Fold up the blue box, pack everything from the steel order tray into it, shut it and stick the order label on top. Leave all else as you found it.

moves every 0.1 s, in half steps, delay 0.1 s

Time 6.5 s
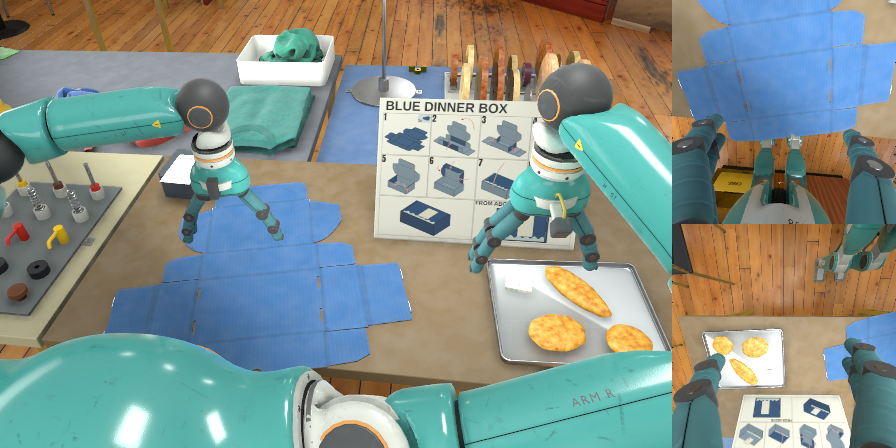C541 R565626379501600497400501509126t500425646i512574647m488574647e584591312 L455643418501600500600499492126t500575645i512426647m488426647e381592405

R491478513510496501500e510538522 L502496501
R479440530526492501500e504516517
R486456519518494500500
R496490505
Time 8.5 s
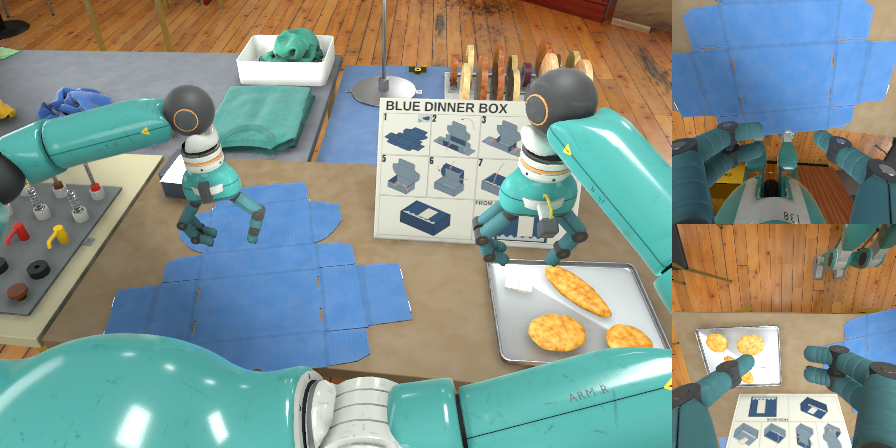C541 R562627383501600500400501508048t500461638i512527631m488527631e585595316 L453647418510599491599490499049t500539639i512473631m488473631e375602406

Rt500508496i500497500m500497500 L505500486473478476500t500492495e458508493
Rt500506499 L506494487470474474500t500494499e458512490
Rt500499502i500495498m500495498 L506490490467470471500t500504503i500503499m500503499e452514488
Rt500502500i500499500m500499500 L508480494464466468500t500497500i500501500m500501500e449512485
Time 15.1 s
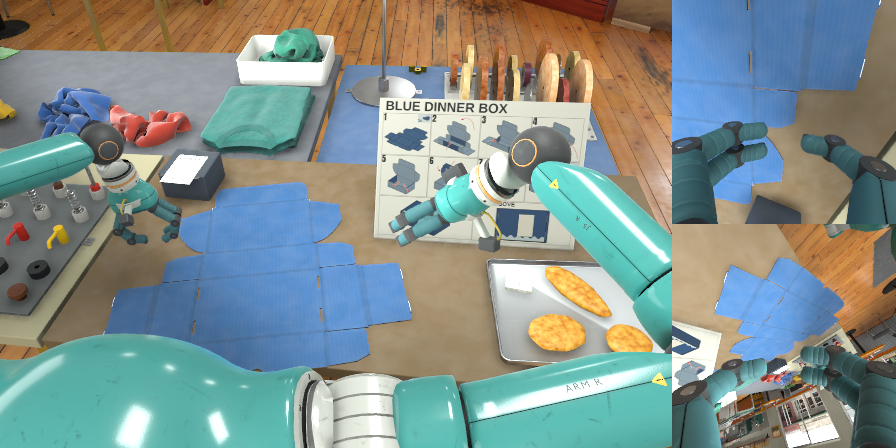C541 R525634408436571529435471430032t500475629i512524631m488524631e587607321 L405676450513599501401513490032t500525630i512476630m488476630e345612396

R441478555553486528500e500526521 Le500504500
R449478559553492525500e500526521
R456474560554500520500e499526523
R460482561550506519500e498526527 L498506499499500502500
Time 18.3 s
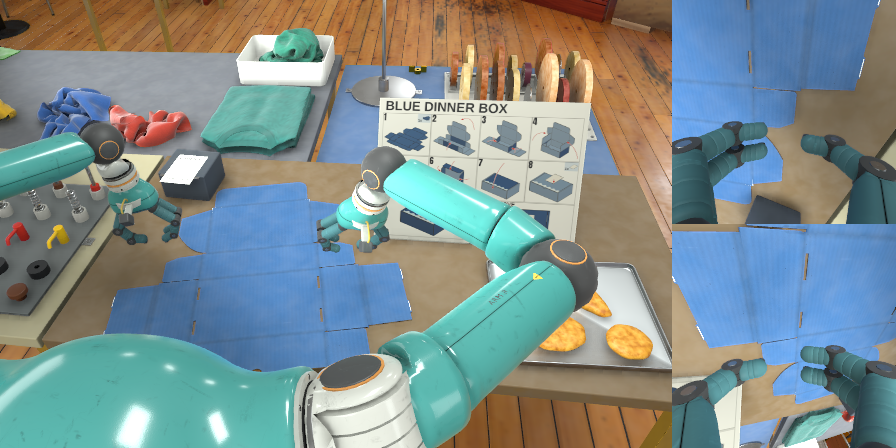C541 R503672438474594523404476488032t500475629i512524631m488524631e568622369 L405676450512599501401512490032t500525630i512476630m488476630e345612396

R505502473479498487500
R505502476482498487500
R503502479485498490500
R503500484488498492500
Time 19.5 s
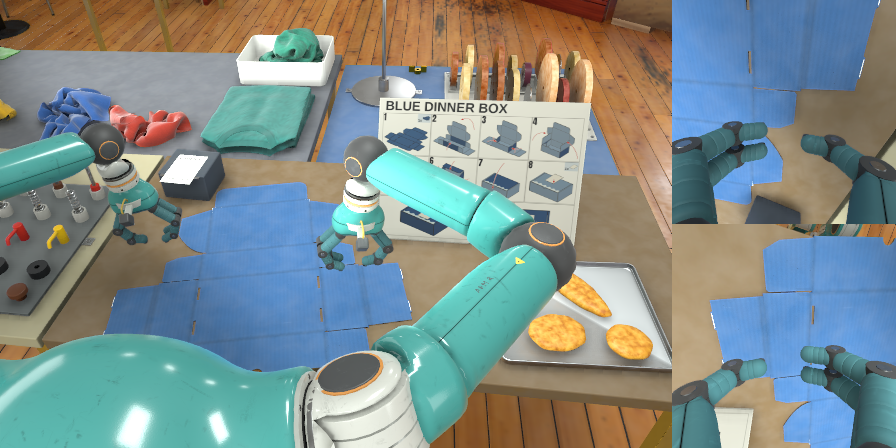C541 R505673427488599499401488491032t500475629i512524631m488524631e563620375 L405676450512599501401512490032t500525630i512476630m488476630e345612396

R492532586 L500572500e504528501
R489542601499498502500 L499556502
R489536601 L500514503
R491538596
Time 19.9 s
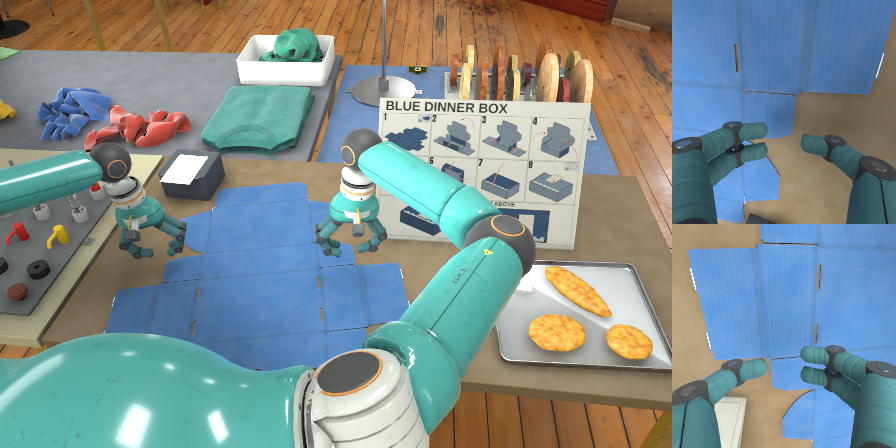C541 R503680445487599498401487490032t500475629i512524631m488524631e554624382 L405686450512599501401512490032t500525630i512476630m488476630e346616396

R491534590
R493522560
R497508524
hold
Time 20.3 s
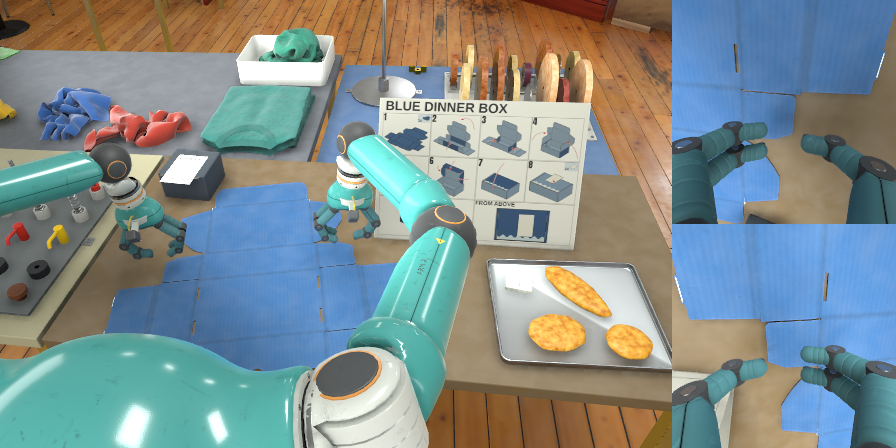C541 R502686460487599497401487490032t500475629i512524631m488524631e537626392 L405686450512599501401512490032t500525630i512476630m488476630e346616396

hold
R508534497 L502536494
R514562493 L504566490
R510556495 L504558493
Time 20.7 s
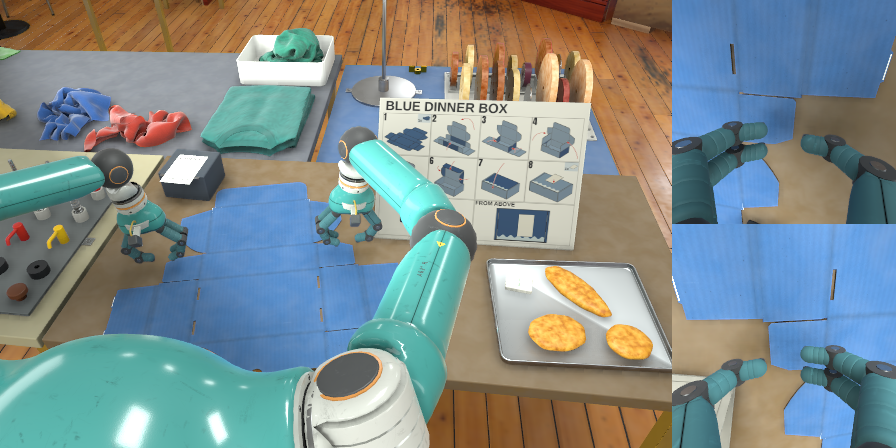C541 R503691459487599498401487490032t500475629i512524631m488524631e537627391 L405691449512599501401512490032t500525630i512476630m488476630e346618396

R503524500 L504528498
R500516500 L501518498
R498516499 L500516500
R498510499 L500510500
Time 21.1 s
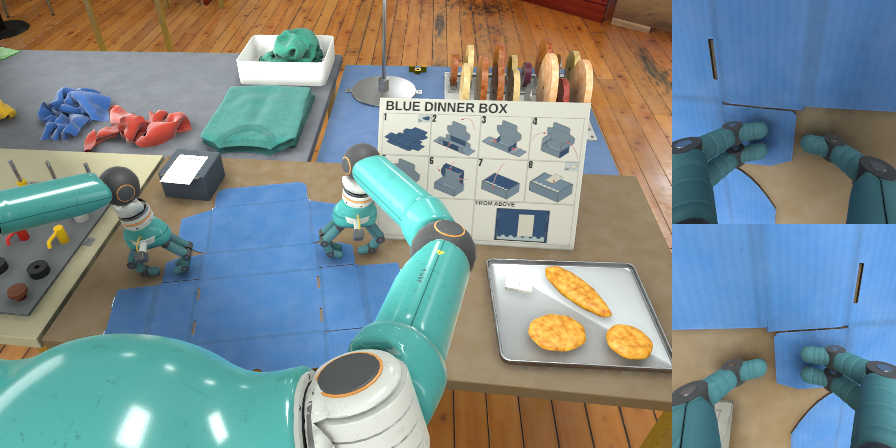C541 R504697459487599498401487490032t500475629i512524631m488524631e537632390 L405698449512599501401512490032t500525629i512476630m488476630e347622396

hold
Rt500500501 Lt500501501
hold
Rt500499502
R496502499 L504502501t500502502
R493500499t500499503 L507500501
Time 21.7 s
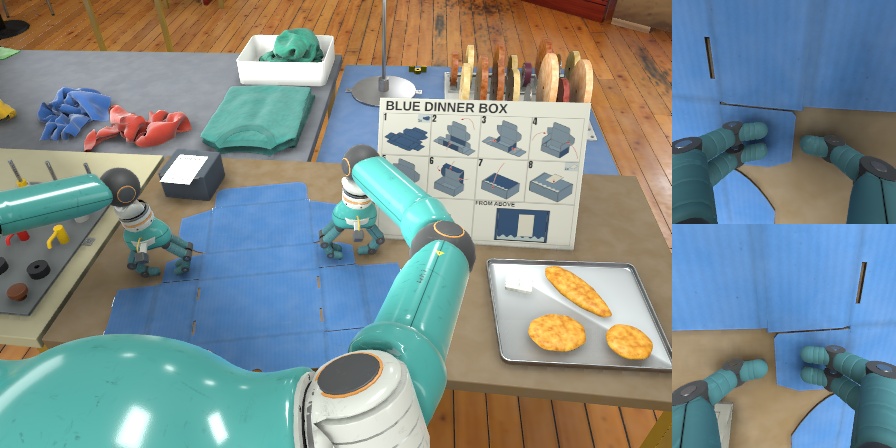C541 R504698459488599499401488490032t500475628i512524631m488524631e536632390 L405698449512599501401512490031t500524628i512476630m488476630e347623396

R490500499 L510500501t500502502
R487502499 L513500501t500501502
R487502499 L513502501
R487502499 L513502501
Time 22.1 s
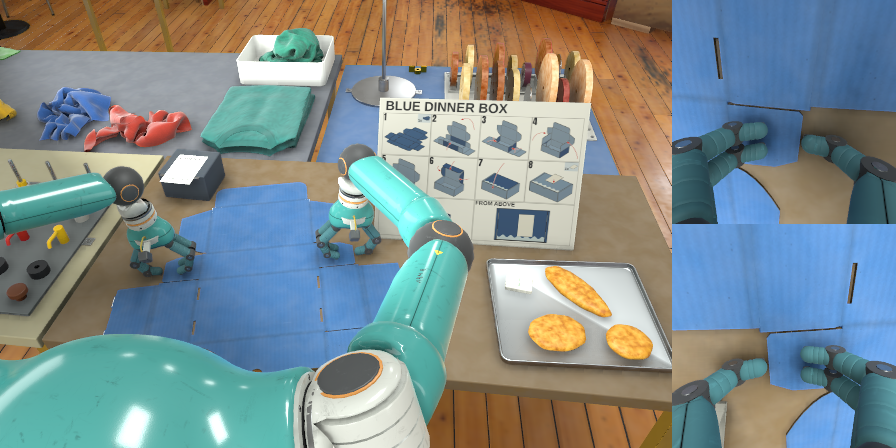C541 R502697459488599499401488490032t500475630i512524631m488524631e536632391 L407698449512599501401512490033t500526630i512476630m488476630e348623397

R489504498 L513502501
R486504498 L513502501t500499501
R502502501500500500500t500502500 L499502502
L497504500t500496500
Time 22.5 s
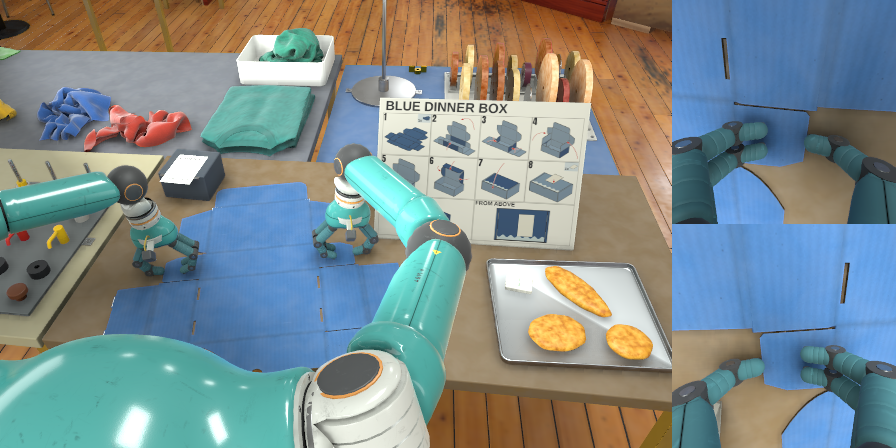C541 R500697459488599499401488490035t500472631i512524631m488524631e535632391 L409698449511599501401511490035t500529631i512476630m488476630e349623398

Rt500503499 Lt500496500
hold
Rt500502499
L503502500
R497502500t500502499 Lt500497499
R496502499500500503500 L506502500500502497500
R491500498 L508500499
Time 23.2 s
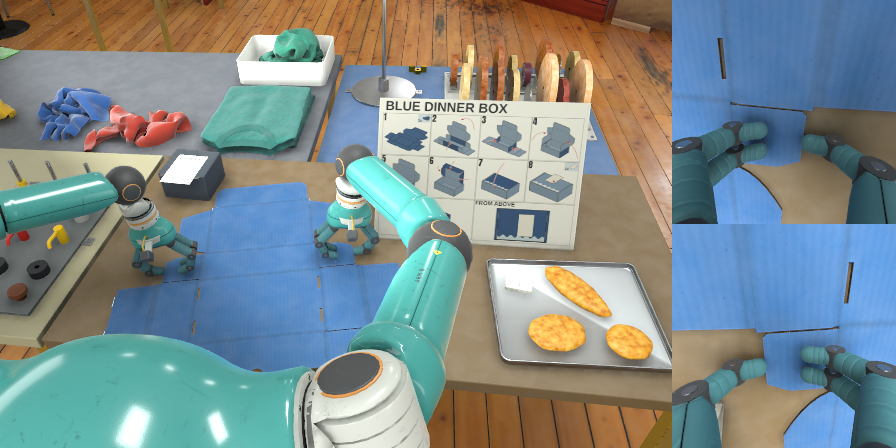C541 R501697459488599499401488490032t500475630i512524631m488524631e536632391 L408698449511599501401511490032t500526630i512476630m488476630e349623397

R491496498499500502500 L508494499
R493492499 L508490499
R493486499t500504498 L508484499t500496498
R493480499t500505498 L508480499
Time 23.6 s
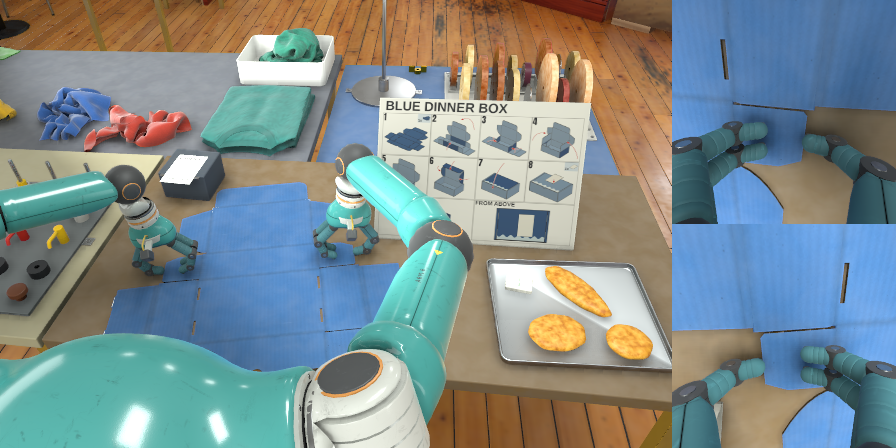C541 R501697458487599498401487491034t500473631i512524631m488524631e536632391 L408697449512599501401512491033t500527631i512476630m488476630e349623397

R491478498t500506498 L511478499
R490480499 L511478499t500495497
R490488499t500507497 L510486501t500494497
R492494501
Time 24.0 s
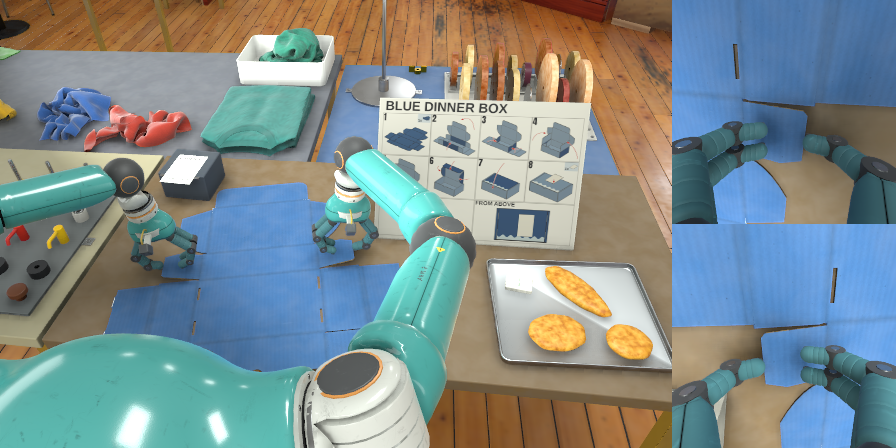C541 R500692458488599498401487491034t500473630i512524631m488524631e537630391 L409693449512599501401512491034t500527630i512476630m488476630e348621397

hold
Rt500507497 Lt500494497
L508498499
R487492499 L513490501
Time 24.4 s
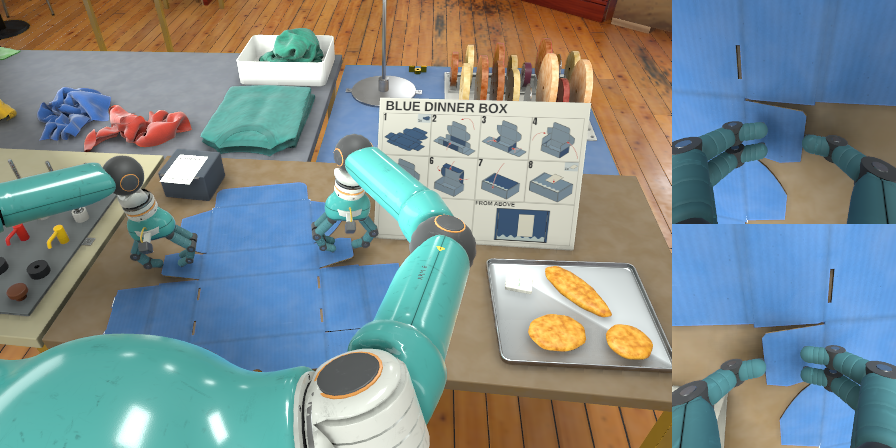C541 R500692458488599499401487491033t500474630i512524631m488524631e536630391 L409692449512599501401512491033t500526630i512476630m488476630e349621397

R483480498 L517480502t500494498
R476472497t500507498 L523472501
R473472498 L528470501t500493498
R466474497 L533472502t500493499
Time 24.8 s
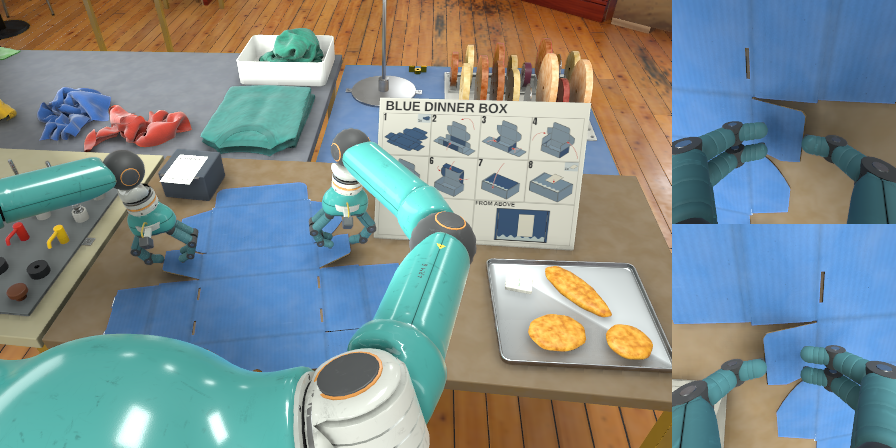C541 R499688458488599499401488491032t500475629i512524631m488524631e536628391 L411688449512599501401512490032t500526629i512476630m488476630e349619398

R461474496 L538474502
R454478495 L544476501
R450482494t500503501 L548482502t500498501
R448488492t500500503 L553488503t500500502
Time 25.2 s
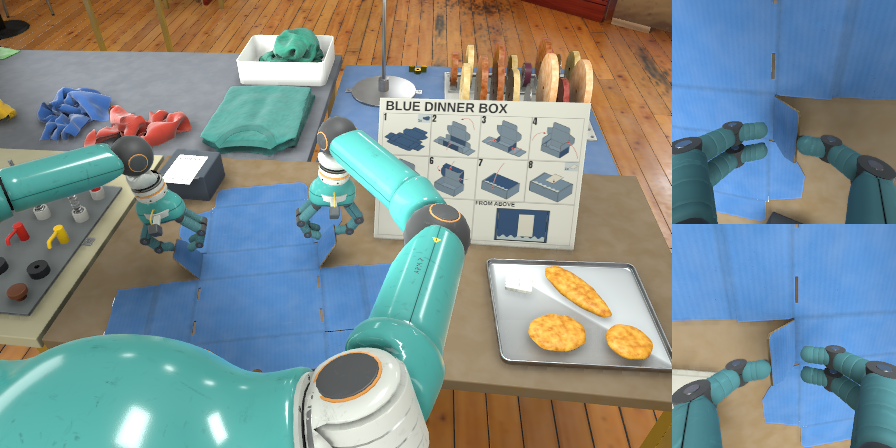C541 R492681458487599499401487491027t500480626i512524631m488524631e534625393 L417682450512599502401512491027t500520627i512476630m488476630e354617400

R447494494t500498504 L553492503t500502503
R449500495t500496504 L551498502t500504504e539496516
R454506495t500495504 L547504504500500497500t500505504e536498513
R461512496499500513500t500494504 L541510504501500487500t500505503
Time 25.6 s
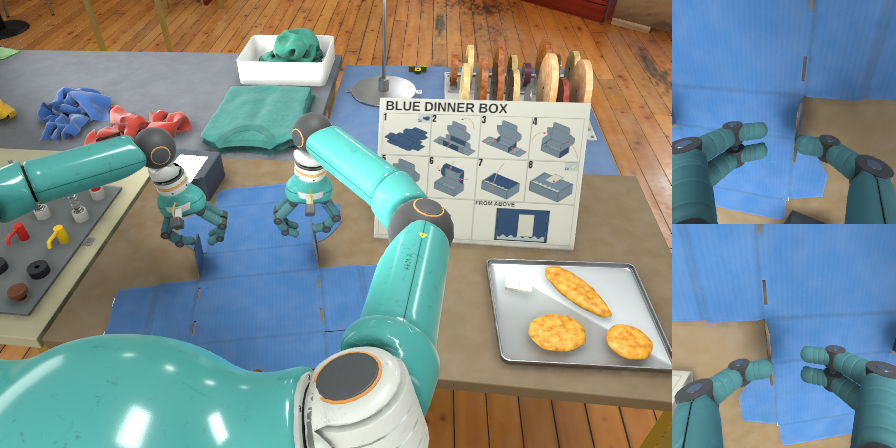C541 R481679457487599499401487490026t500481627i512524631m488524631e528625395 L428679451512599501401512491027t500520628i512476630m488476630e362616404

R466514497496500529500t500494504 L534512503502500473500t500506503
R473520498495500536500t500494503 L529516504505500464500
R474518499497500537500t500495502e518532489 L524518503504500461500t500505502
R477520499497500537500t500497500e516532488 L521518503503500463500
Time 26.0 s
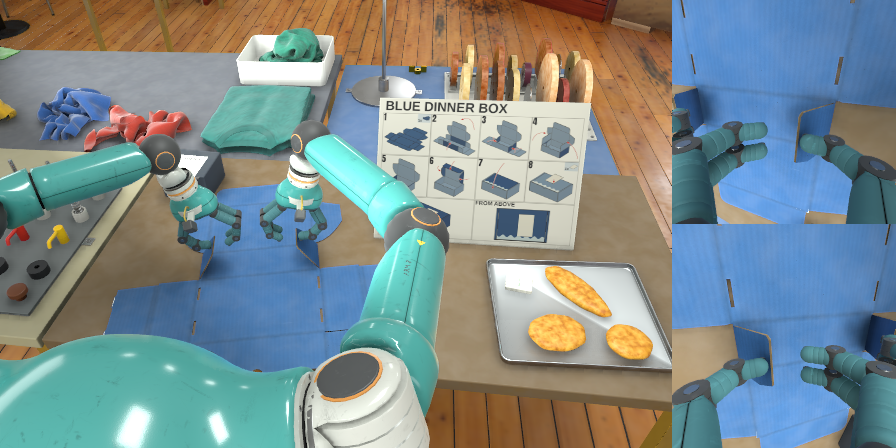C541 R473682456471596497405470491032t500475631i512524631m488524631e528630394 L437682451529596503405529491032t500525631i512476630m488476630e361621403

R480524499497500537500 L519524503503500463500t500501500
R484528497497500534500t500500499 L516528503503500466500
R487526499496500529500 L511528502504500471500t500499499
R490524499497500524500t500501499 L509524502503500476500
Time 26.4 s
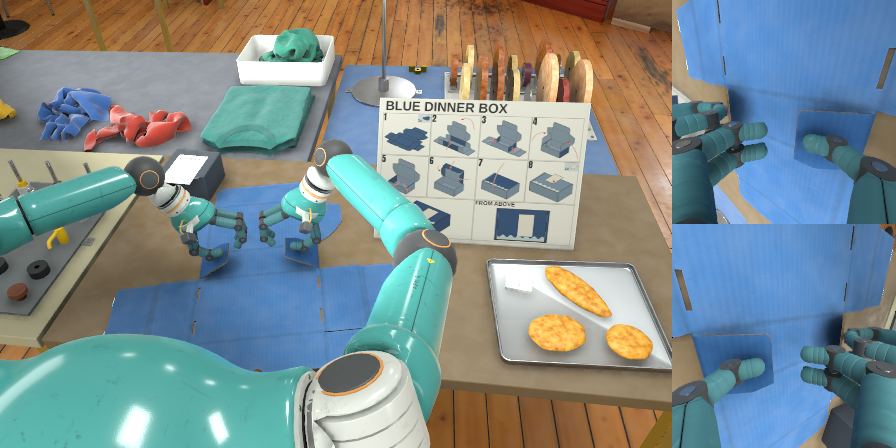C541 R468686455446584495416446492035t500472631i512524631m488524631e531638391 L442687452554584505416554492034t500527631i512476630m488476630e355631399

R493522499498500517500t500501499 L507520501502500483500t500499499
R496514499t500502499 L504514501t500499499
R496508499500500497500 L502504501500500503500
R501496498502500483500t500501500 L496492499498500517500t500499500
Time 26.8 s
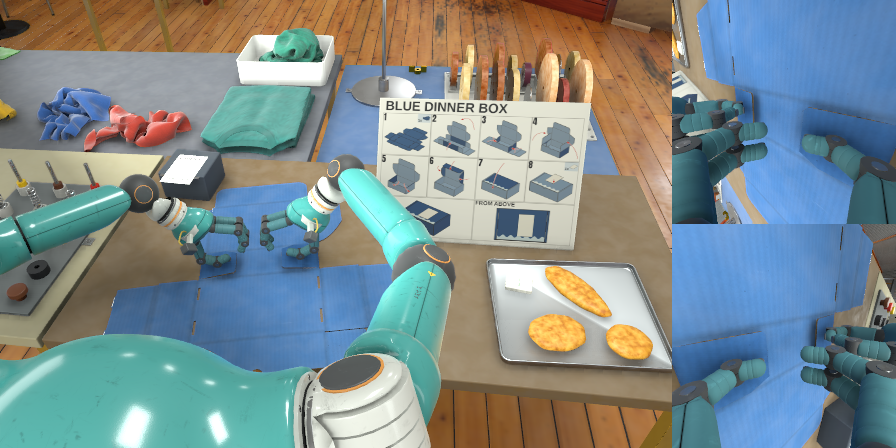C541 R466689455436577494424436492033t500474629i512524631m488524631e530642390 L443690452564577506424564493033t500526630i512476630m488476630e353637396

R510478501502500470500 L489476498495500530500
R524464503502500464500 L477464496495500536500e518436521
R536466502503500463500 L467468495497500537500e514438517
R544476504503500463500 L456476496497500537500
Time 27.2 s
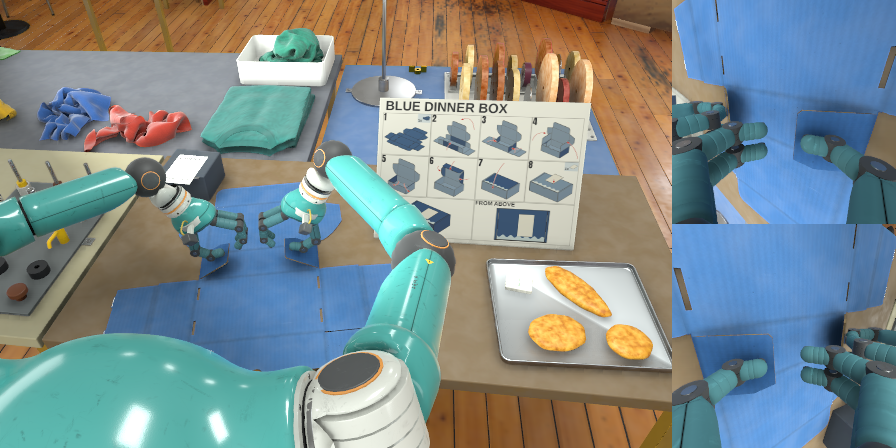C541 R469685455452588495413452491032t500475629i512524631m488524631e530636392 L440686452548588504413548492032t500525629i512476630m488476630e356628400

R551490505503500463500 L450490494495500536500
R553498506505500464500 L449498495495500536500
R551510505505500464500 L450510496497500537500
R539516504503500466500 L463516497497500534500
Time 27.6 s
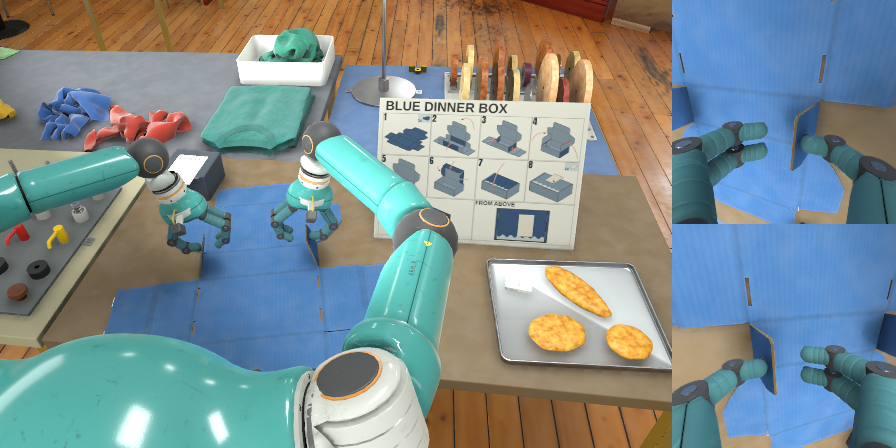C541 R480682456478598498403478490032t500475629i512524631m488524631e531628394 L429683451522597502403522491032t500525630i512476630m488476630e358619402

R523516504502500470500 L479518497496500529500
R509512502502500483500 L490514499497500519500
R502504501501500493500
hold
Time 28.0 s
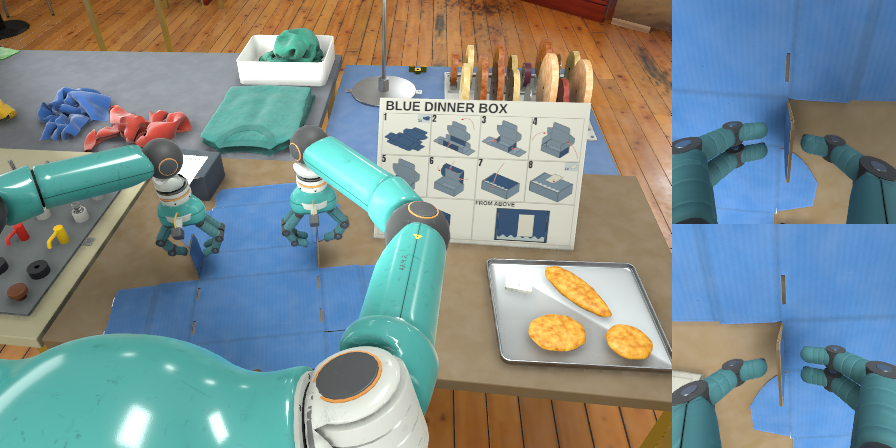C541 R487685457498600500400498490032t500475629i512524631m488524631e528626395 L423686450501600500400501491032t500525630i512476630m488476630e363618404

hold
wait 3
R498502499 L500502500
hold
R500502500
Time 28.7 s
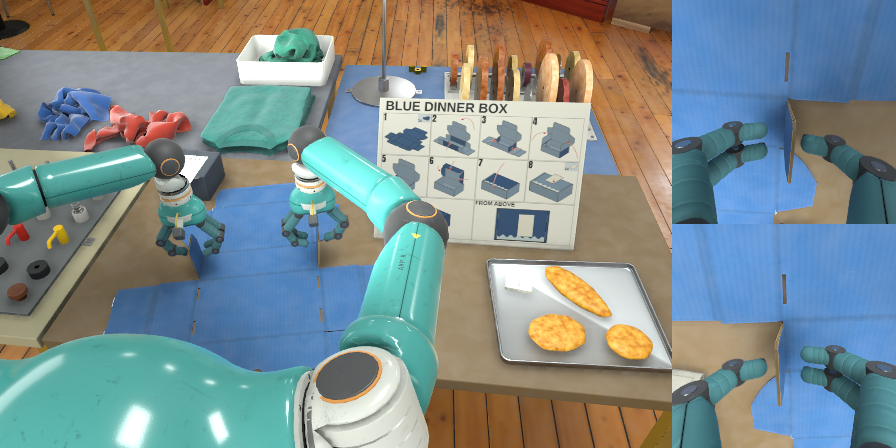C541 R487686457499600500400499490032t500475629i512524631m488524631e527626395 L423686450501600500400501491032t500525630i512476630m488476630e364618404

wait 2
Rt500505500i500495500m500495500 Lt500495500i500505500m500505500
hold
Ri500495500m500495500 Li500505500m500505500
Rt500503500i500495500m500495500 Lt500497500i500505500m500505500
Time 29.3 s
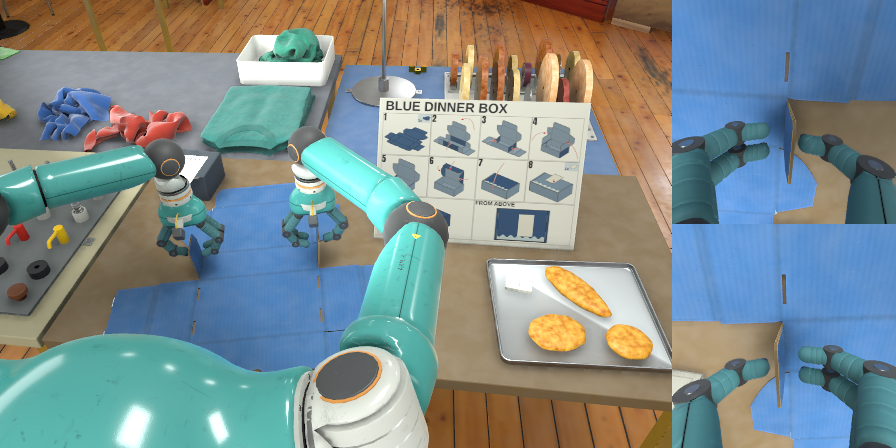C541 R487686457499600500400499490025t500478629i512521631m488521631e527626395 L423686450501600500400501491025t500522630i512479630m488479630e364618404

Ri500495500m500495500 Li500505500m500505500
Rt500503500i500495500m500495500 Lt500497500i500505500m500505500
Rt500503500i500495500m500495500 Lt500497500i500505500m500505500
Rt500504500i500495500m500495500 Lt500496500i500505500m500505500
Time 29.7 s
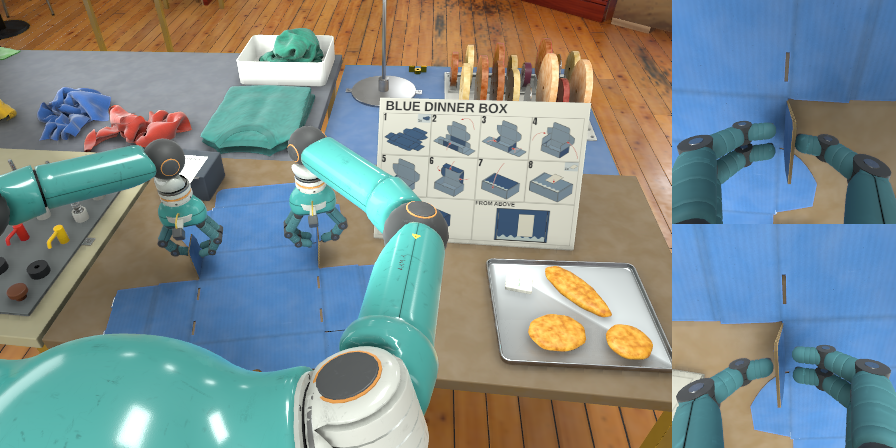C541 R487686457499600500400499490017t500481629i512515631m488515631e527626395 L423686450501600500400501491017t500519630i512485630m488485630e364618404

Rt500504500i500495500m500495500 Lt500496500i500505500m500505500
Rt500504500i500495500m500495500 Lt500496500i500505500m500505500
Rt500504500i500495500m500495500 Lt500496499i500505500m500505500
Rt500504500i500495500m500495500 Lt500495499i500505500m500505500
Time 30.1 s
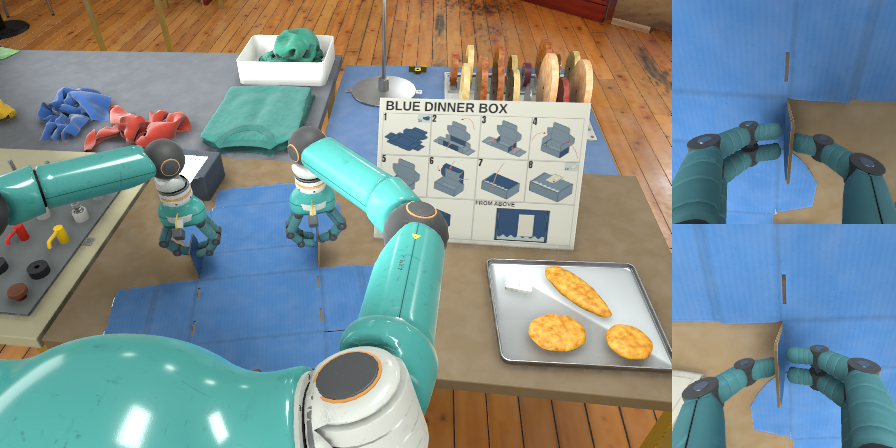C541 R487686457499600500400499490007t500486630i512509631m488509631e527626395 L423686450501600500400501491006t500514630i512491631m488491631e364618404

Rt500504500i500496500m500496500 Lt500495500i500504500m500504500
Rt500500499i500499499m500499499 Lt500500499i500501500m500501500
Rt500503497i500497498m500497498 Lt500497498i500503498m500503498
Rt500507495i500495496m500495496 Lt500494495i500505496m500505496
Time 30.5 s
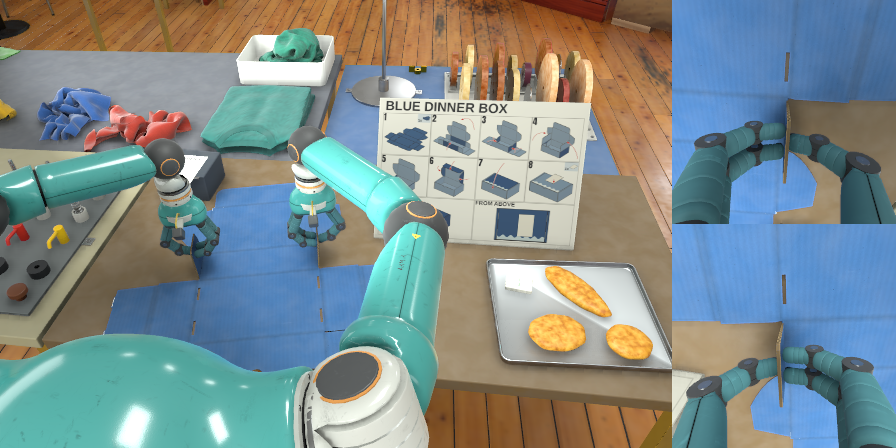C541 R487686457499600500400499490001t500488630i512506631m488506631e527626395 L423686450501600500400501491001t500512630i512494631m488494631e364618404

R501500498t500509495i500493496m500494496 Lt500492495i500506496m500506496
R503500497500502500500 L502500504500502500500
R504500495500506500500m500494497 L505500507500506500500t500492496i500507497m500507497
R508500494500508500500i500493496 L506500511502508501500
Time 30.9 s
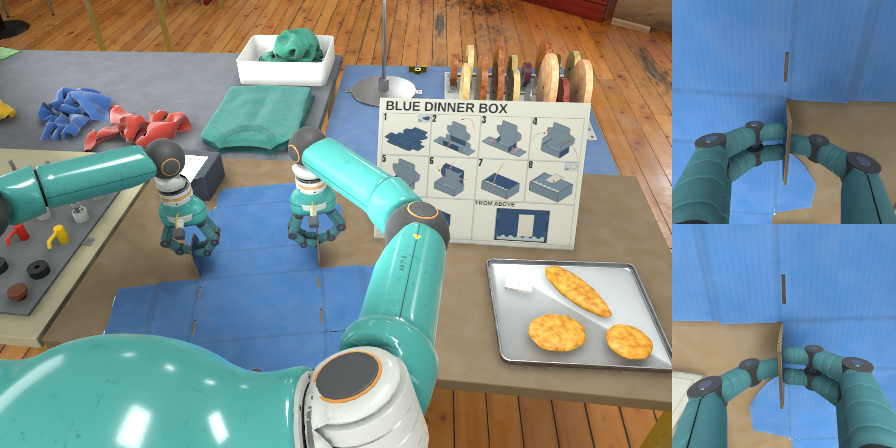C541 R487686457499600500400499491000t500490629i512506630m488505630e528626395 L423686451501600499400501492000t500510629i512495630m488495630e364618404

R511500491500510500500m500493497 L508500515502510501500
R512500489500512500500e519494493 L510500516500512500500
R513500488500512500500 L511500518500514500500
R512498486500514500500 L511500518500514500500
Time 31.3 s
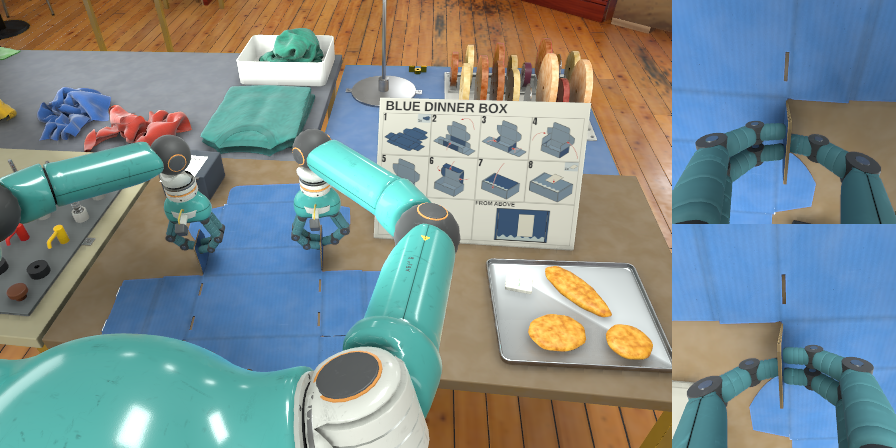C541 R489686455499600500400499500000t500490629i512505630m488505630e531626394 L425686454501600500400501500000t500510629i512495630m488495630e367618405

R512500486499514502500 L512500516500514500500
R509500489500512500500 L511500515502512501500
R508500491500510500500 L508500512502510501500
R504500493500506500500 L506500508500506500500
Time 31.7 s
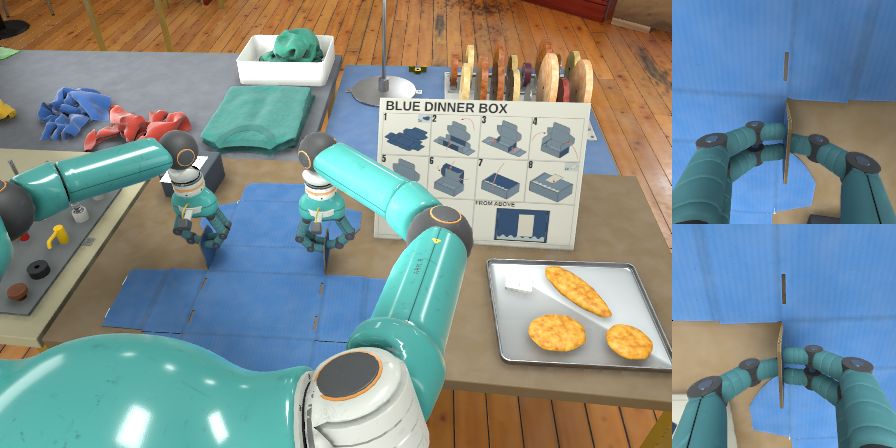C541 R491686452499600500400499509000t500490629i512505630m488505630e535626392 L427686457500600500401501510000t500510629i512495630m488495631e372618406

R504500495498504499500 L503500505500504500500
hold
R500500500500500500500
L500500500
hold
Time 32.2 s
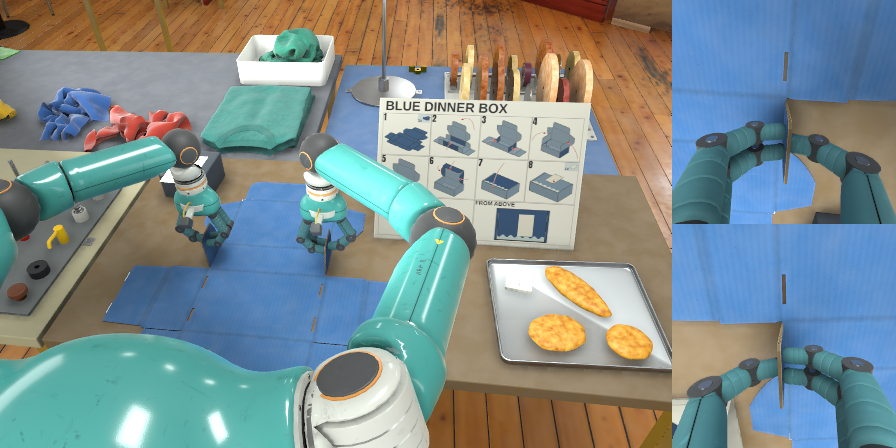C541 R492686451499600500401499512000t500490629i512505630m488505630e536627392 L428686458501600499401501513000t500510629i512495630m488495631e374619407

hold
hold
R503498500
hold
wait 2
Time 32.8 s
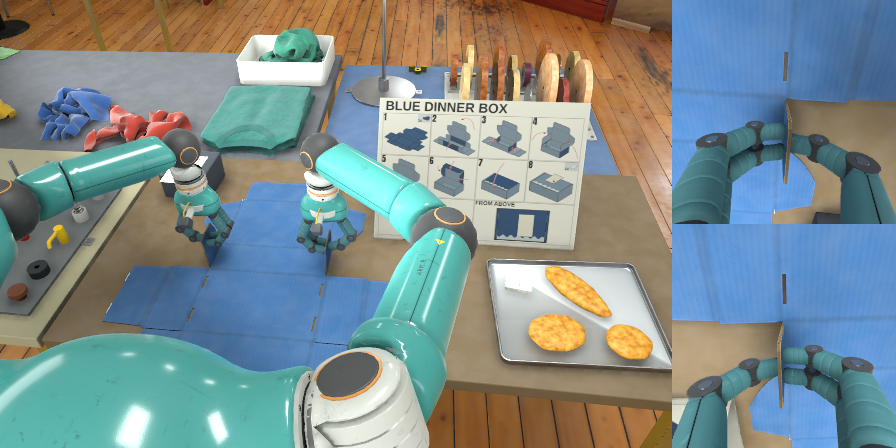C541 R492686451499600500401499512000t500490629i512505630m488505630e537627391 L428686458501600499401501513000t500510629i512495630m488495631e374619407

R500498500t500505498i500495498m500496498 L500498500t500495497i500504497m500504497
R500496500t500501500i500499500m500499500 L500496500t500499500i500501500m500501500
Rt500499500i500501500m500501500 Lt500501500i500499500m500499500
R500496500t500497499i500503499m500503499 L500496500t500503500i500497500m500497500
R500496500t500496499i500504499m500504499 L500496500t500504499i500496499m500496499
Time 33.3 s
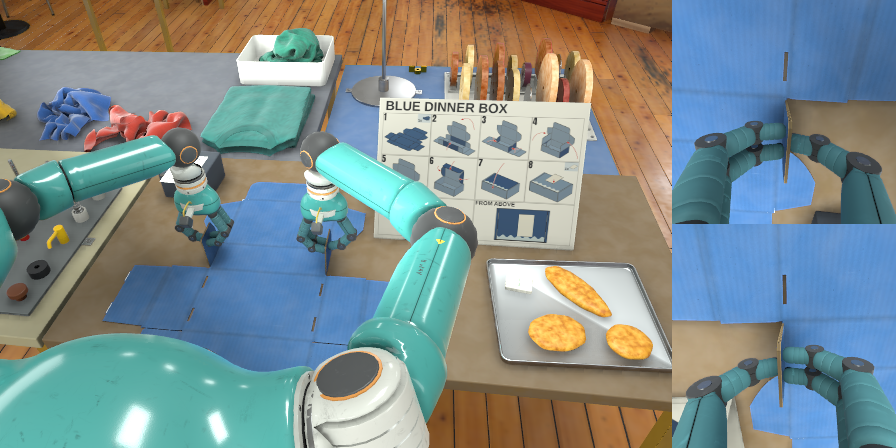C541 R492685451499600500401499512001t500488630i512507631m488506631e537626392 L428686458500600499401501513001t500512630i512494631m488494631e374618407

R500494497t500494500i500508500m500509500 L500494497t500506500i500492500m500492500
R499494486t500487501i500515501m500516501 L498494485t500513500i500484500m500485500
R499494467500502500500t500490501i500514500 L495494466501502498500t500510501m500486500e467488495
R497496436500502506500 L486498437501502496500i500490500
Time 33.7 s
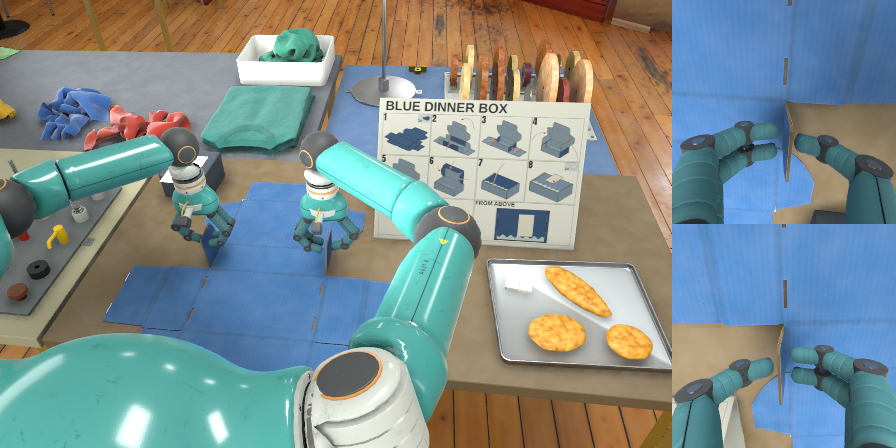C541 R492684449499600500401499512022t500479630i512517631m488517631e538626391 L428684456501600500401501513021t500521630i512483631m488483631e373618407

R498500411501502508500i500504500 L478502412498500490500t500502500
R509506402501500508500 L465506406498500490500
R521512399501500508500 L453510411498500493500
R530514402499500507500e575502438 L447514414498500493500
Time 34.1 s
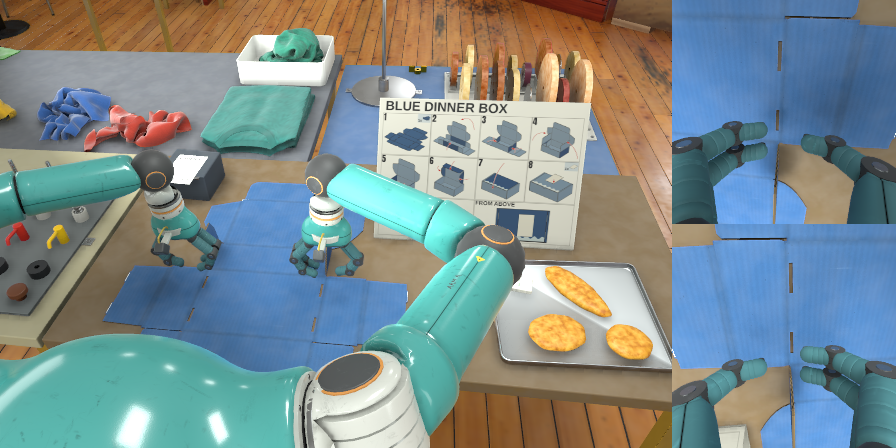C541 R493684430494600502401494513032t500475630i512524631m488523631e551628383 L422685438506600500401506514032t500525630i512476631m488476630e356617401

R533516401499500507500e571496434 L444516415498500493500
R533516401499500507500 L442516415497500495500
R530516407499500507500 L446516422497500495500
R520508443 L468508451
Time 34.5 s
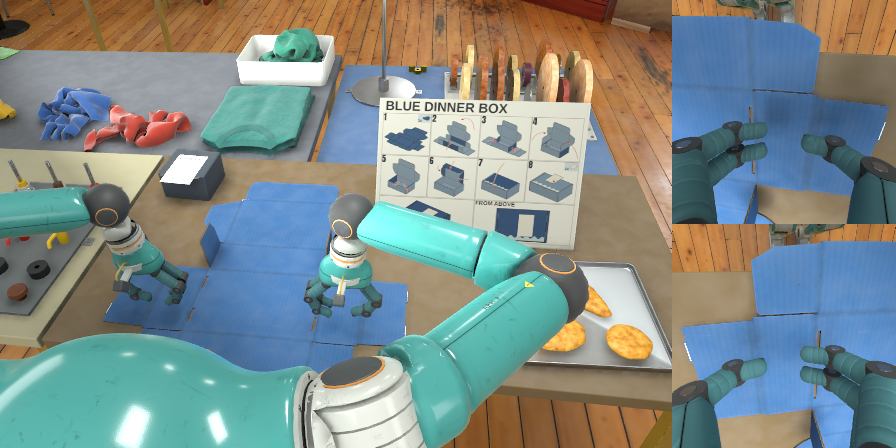C541 R500688408489599502402489513032t500475630i512524631m488523631e567628369 L409689419511599499401511513032t500525630i512476631m488476630e338616390

R507502482
hold
hold
L500500500
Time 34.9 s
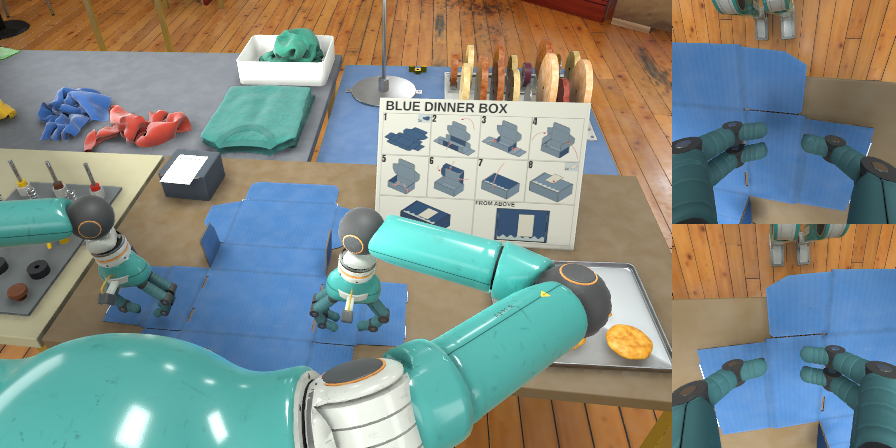C541 R502689404488599502402487513032t500475630i512524631m488523631e572628363 L407689415512599499402512513032t500525630i512476631m488476630e333616386

hold
R500510484 L495510485e494496495
R503530457 L486530461e482500484
R504538450 L483538453
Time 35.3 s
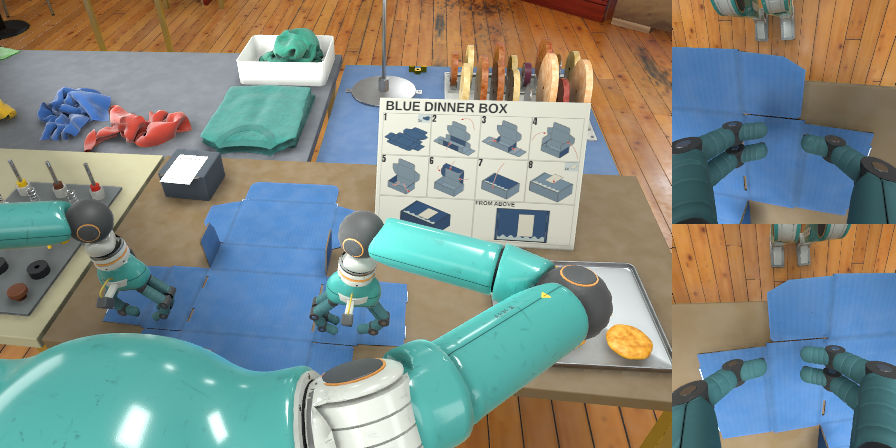C541 R502690401488599502402488513032t500475630i512524631m488523631e572628363 L406691413512599499402512513032t500525630i512476631m488476630e332615385

R502528467 L489530467
R499520486 L496522486
R500520497 L500520497
R500516500 L500514500
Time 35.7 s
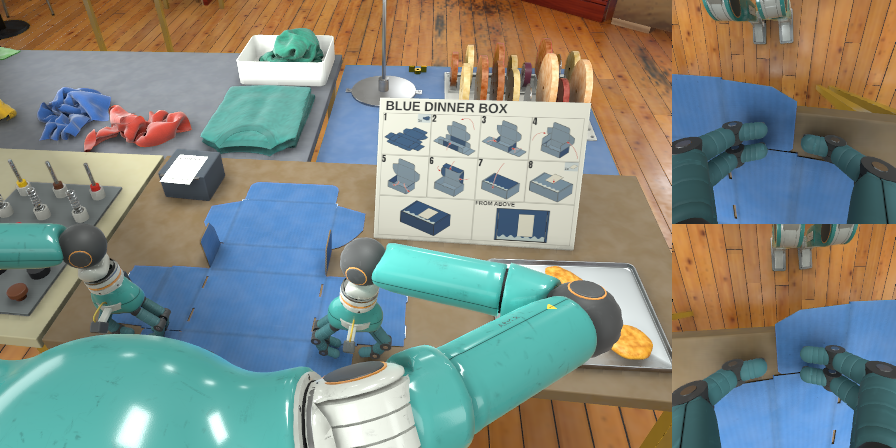C541 R502696395488599502402488513032t500475630i512524631m488523631e574631359 L404697407512599499402512513032t500525630i512476631m488476630e329617383

L500506500
hold
hold
R497502500499500502500t500499501 L503502500
R494500500 L506500500
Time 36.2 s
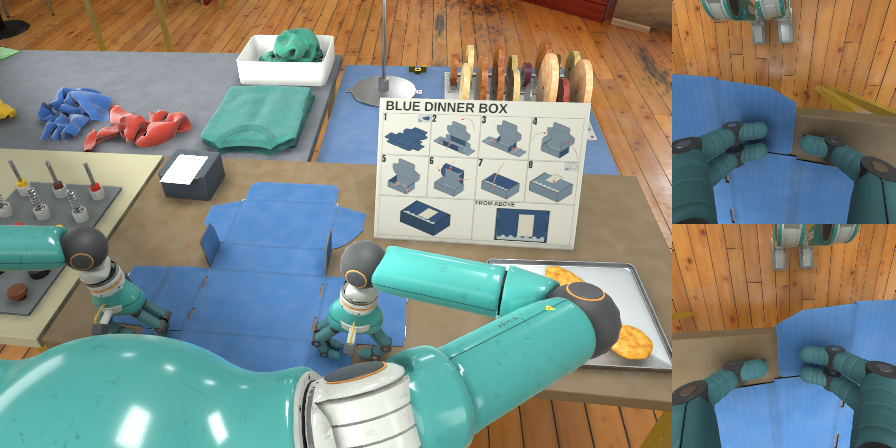C541 R502697395488599502402488513031t500476629i512524631m488523631e574632359 L404698407512599499402512513031t500524629i512476631m488476630e330618383

R492498501 L508498499
R490498502 L511498499
R489498504 L511500499t500501501
R487500502 L511500499
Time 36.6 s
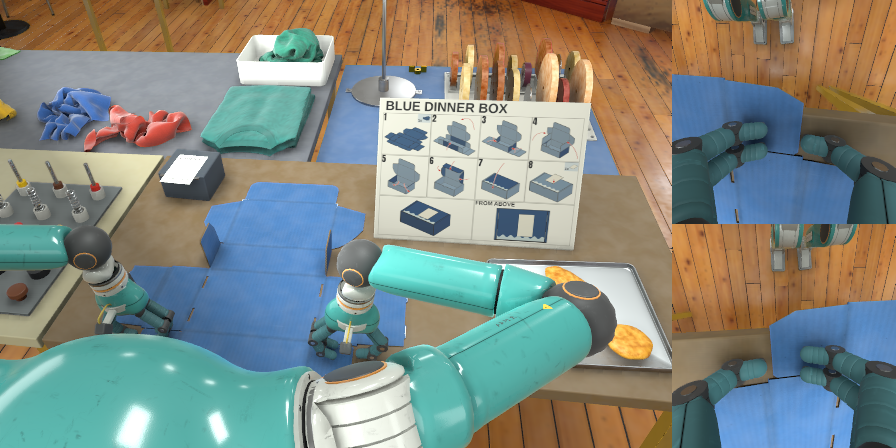C541 R501697395488599502402487513032t500475630i512524631m488523631e573632360 L406698406512599499402512513032t500525630i512476631m488476630e330618384

R489500501 L511500499
R490500502 L511502499
R489500501 L513502498t500499500
R503500500t500503499 L497502500t500497500
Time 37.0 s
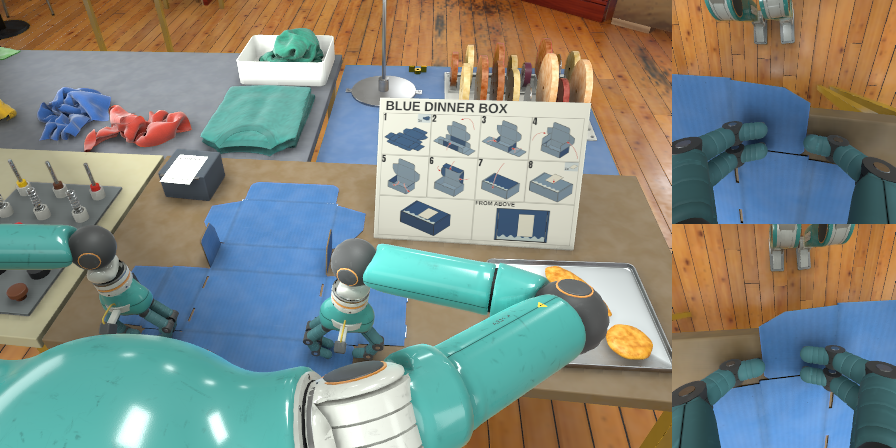C541 R499697395488599502402488513034t500472630i512524631m488523631e572633361 L408697406511599499401511513035t500529630i512476631m488476630e332619385

R506502500 Lt500495500
Rt500504499 Lt500496500
Rt500502500 Lt500497500
Lt500497499
hold
R497500500t500502499 L504502498
